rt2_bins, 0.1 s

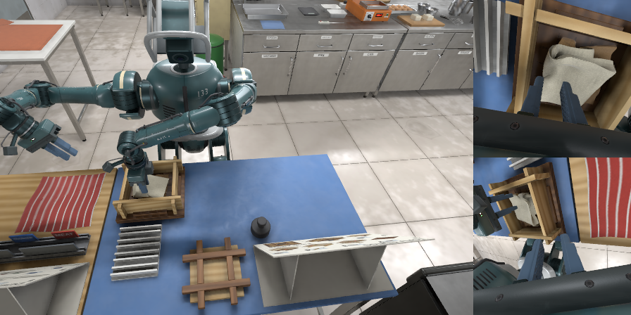R 290 -381 238, 0 52 -85, -1 -85 -52, 26. L 345 -164 112, 0 1 -100, -100 1 0, 26. Base. Camera 939 57 862, -68 12 -72, 13 99 4

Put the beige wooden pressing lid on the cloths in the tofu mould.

0 128 128 128 128 128 128 195 139 139 133 128 128 128 163 128 128 128
